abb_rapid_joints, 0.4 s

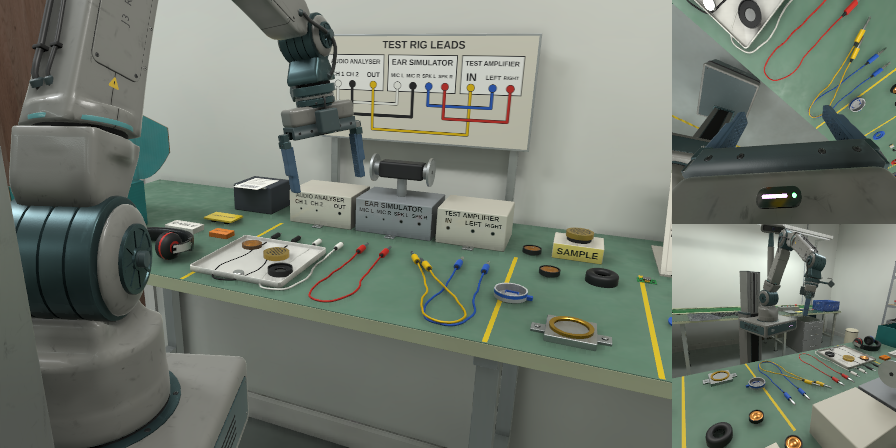R joints -1 20 -24 102 -1 57 -53, 504 -193 224, -3 -17 -99, 52 -84 12, 110. Torso joints 544. Camera -397 -279 430, 95 8 -30, 8 -100 1
MoveAbsJ [-0.5,20.3,-24.5,102.2,-1.5,57.3,-53.0], vmax, fine, tool0;
g_MoveTo 110.0;
Set_torso [544.3];

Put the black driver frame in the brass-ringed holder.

MoveAbsJ [6.9,33.3,-6.9,96.9,-1.2,49.4,-60.7], vmax, fine, tool0;
